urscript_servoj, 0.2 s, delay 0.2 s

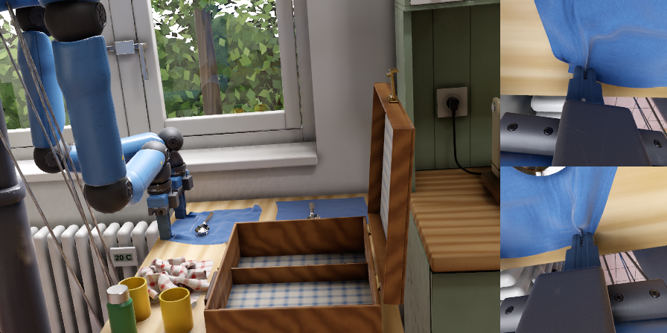R joints -54 -3 97 0 -94 87, 277 58 13, 0 0 -100, -54 -84 0, 2. L joints -8 -11 105 0 -94 -35, 366 177 14, 1 0 -100, -68 -73 -1, 2. Torso joints 770. Base. Camera -185 -1514 659, 41 87 -28, 89 -45 -10
servoj([-0.9463, -0.0504, 1.6944, -0.0018, -1.6468, 1.5178]) # right
rq_move(250) # right
servoj([-0.1339, -0.1903, 1.8319, -0.0021, -1.6337, -0.6135]) # left
rq_move(249) # left
set_torso([0.770])
set_base([0.000, 0.000, 0.0000])

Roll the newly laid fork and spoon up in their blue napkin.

servoj([-0.9097, -0.0440, 1.7311, 0.0313, -1.6928, 1.4845]) # right
rq_move(255) # right
servoj([-0.1511, -0.1601, 1.8425, -0.0124, -1.7129, -0.5572]) # left
rq_move(245) # left
